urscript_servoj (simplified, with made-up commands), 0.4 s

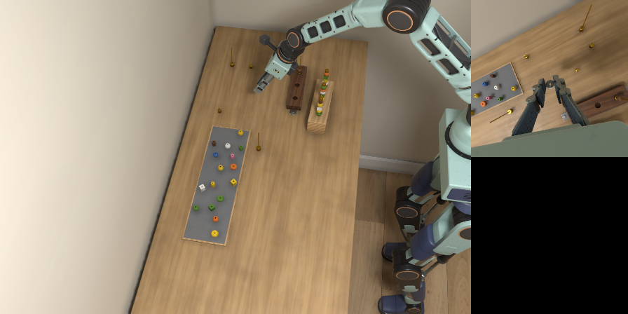R joints 12 44 -9 92 28 20 -30, 661 -196 112, 43 -8 -90, -20 -98 -1, 21. Torso joints 438. Base. Camera 483 1000 1468, 13 -55 -83, -98 -18 -3
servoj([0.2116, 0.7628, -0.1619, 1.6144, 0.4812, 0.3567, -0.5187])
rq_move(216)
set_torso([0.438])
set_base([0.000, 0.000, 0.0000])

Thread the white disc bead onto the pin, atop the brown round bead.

servoj([0.0891, 0.7372, -0.3701, 1.6732, 0.5041, 0.3577, -0.2526])
rq_move(220)
